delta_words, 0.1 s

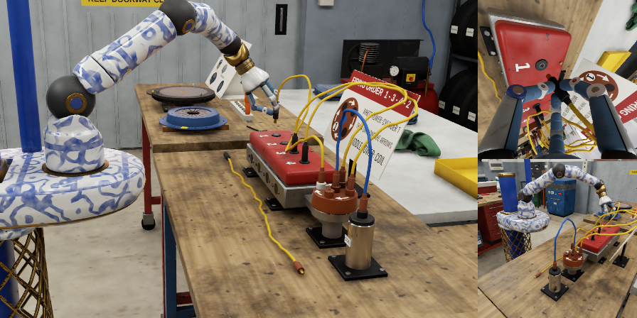R 121 408 1742, 59 81 -8, 80 -59 -10, 12, tips 0 -13 144, 14 4 144, -13 5 144. Base. Camera 1437, 1 31 95, 100 -2 0

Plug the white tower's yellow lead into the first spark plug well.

R right 4 down 10 near 1 tipaway 0 close 12t500501500i486498493m514496492 B500500500
